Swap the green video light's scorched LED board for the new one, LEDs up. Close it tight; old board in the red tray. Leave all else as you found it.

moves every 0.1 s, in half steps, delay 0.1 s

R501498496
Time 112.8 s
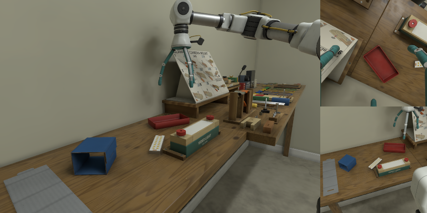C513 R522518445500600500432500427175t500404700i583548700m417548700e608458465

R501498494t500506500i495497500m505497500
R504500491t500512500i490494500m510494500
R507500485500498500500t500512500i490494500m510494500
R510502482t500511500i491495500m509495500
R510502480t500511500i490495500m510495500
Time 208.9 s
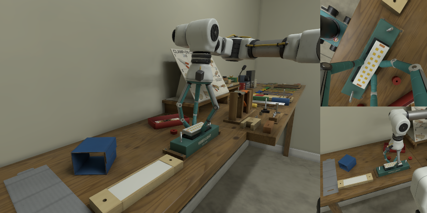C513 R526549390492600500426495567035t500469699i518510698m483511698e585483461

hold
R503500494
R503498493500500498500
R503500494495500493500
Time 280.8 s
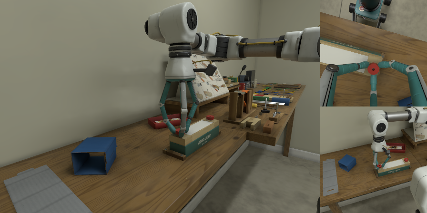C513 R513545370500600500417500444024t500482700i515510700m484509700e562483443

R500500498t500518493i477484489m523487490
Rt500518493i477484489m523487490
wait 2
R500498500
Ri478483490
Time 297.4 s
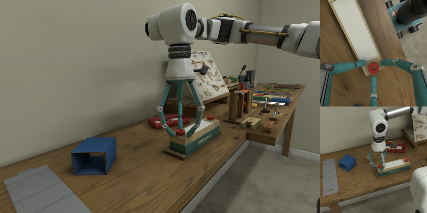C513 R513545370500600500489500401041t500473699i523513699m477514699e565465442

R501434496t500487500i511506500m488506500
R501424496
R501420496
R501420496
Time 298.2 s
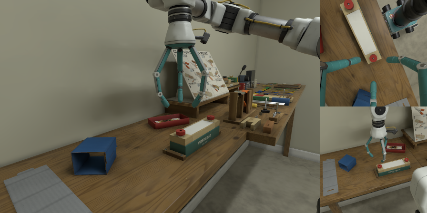C513 R513524370500600500489500401070t500459699i536521699m464520699e567455440

R501470496
R501484496
hold
hold
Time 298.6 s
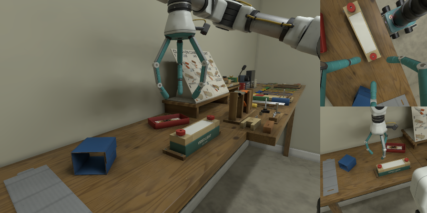C513 R513518370500600500489500401070t500459699i536521699m464520699e568452439

hold
hold
hold
hold
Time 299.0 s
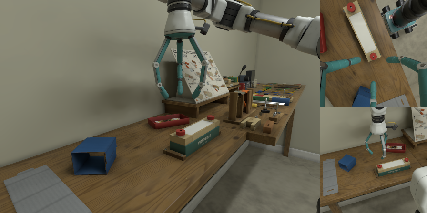C513 R513518370500600500489500401070t500459699i536521699m464520699e568452439

hold
hold
hold
hold
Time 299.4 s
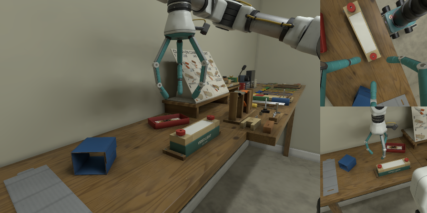C513 R513518370500600500489500401070t500459699i536521699m464520699e568452439

done
